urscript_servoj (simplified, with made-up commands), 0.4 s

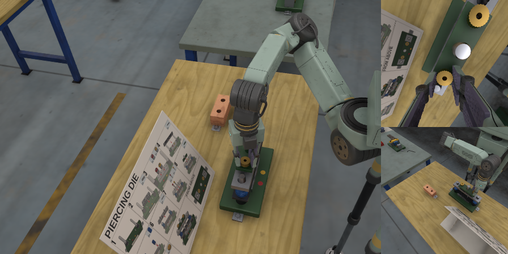R joints 53 115 -62 128 -53 95 146, 517 112 182, 0 0 -100, -90 -44 0, 28. Torso joints 591. Base. Camera 392 777 1048, 27 -63 -73, -95 -30 -8
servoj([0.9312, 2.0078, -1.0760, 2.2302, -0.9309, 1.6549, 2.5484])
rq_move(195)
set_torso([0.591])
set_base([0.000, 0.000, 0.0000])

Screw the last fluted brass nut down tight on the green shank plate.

servoj([0.9317, 2.0135, -1.0819, 2.2285, -0.9311, 1.6505, 2.8393])
rq_move(163)
